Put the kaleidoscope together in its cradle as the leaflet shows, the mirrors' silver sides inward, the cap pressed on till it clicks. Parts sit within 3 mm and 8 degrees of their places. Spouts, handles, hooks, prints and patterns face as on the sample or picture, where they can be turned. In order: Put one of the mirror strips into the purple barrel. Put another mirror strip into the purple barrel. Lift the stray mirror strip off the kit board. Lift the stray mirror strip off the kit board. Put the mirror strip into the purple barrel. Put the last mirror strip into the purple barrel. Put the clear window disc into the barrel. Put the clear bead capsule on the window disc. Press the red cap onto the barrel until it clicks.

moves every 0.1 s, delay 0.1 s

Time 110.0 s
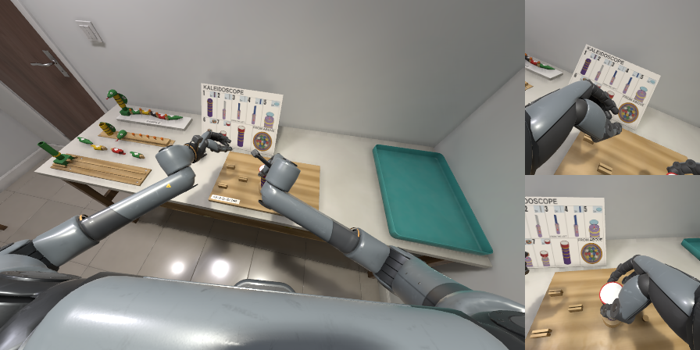C555 R503633353451584525559510580025t516518623i526574625m506545563r486543556e578613264 L468620372577557527533500406016t517469624i525436625m506437624r487460566e386590263 E505554

R502502499503500503500
R502502499505500507500
R502502498506500510500
R502502498507500510500
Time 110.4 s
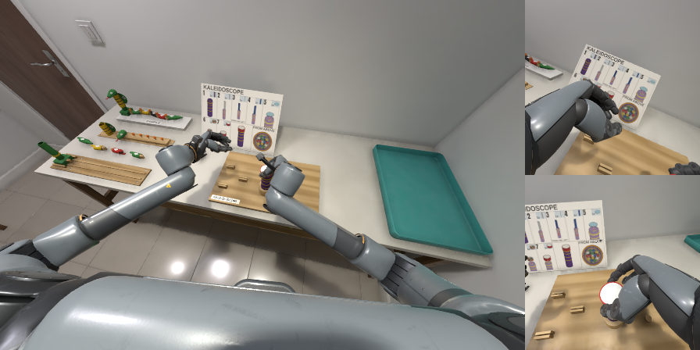C555 R504633353445578530559510580025t517518623i526574625m506545563r486543556e580614260 L468620372577557527533500406016t517469624i525436625m506437624r487460566e386590263 E505554

R502502499506500509500
R500502500504500505500
R499503500
R499503500
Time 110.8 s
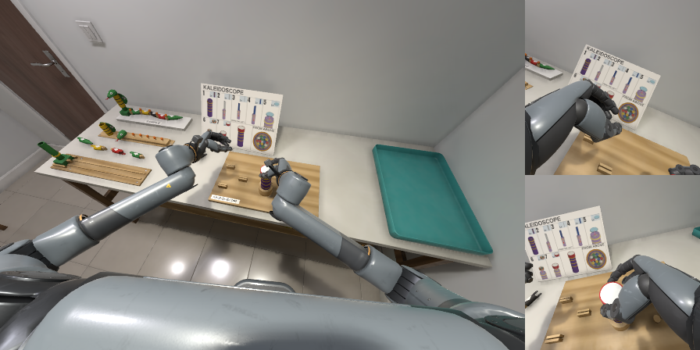C555 R504634353438570535557510581025t516518623i526574625m506545563r486543556e582615253 L468620372577557527533500406016t517469624i525436625m506437624r487460566e386590263 E505554

hold
hold
hold
hold
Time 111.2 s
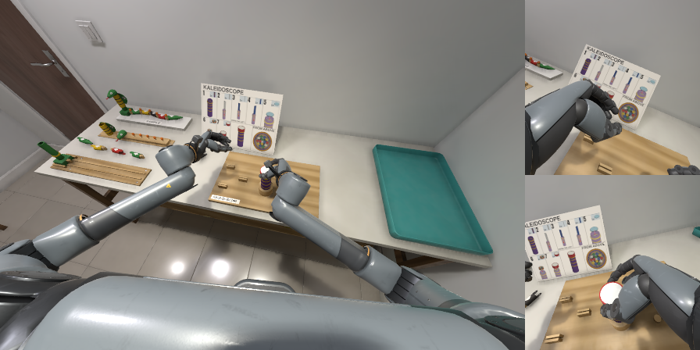C555 R504635353438570535557510581025t516518623i526574625m506545563r486543556e582615253 L468620372577557527533500406016t517469624i525436625m506437624r487460566e386590263 E505554

hold
hold
R501503500
R501506500e502499501
R500508500
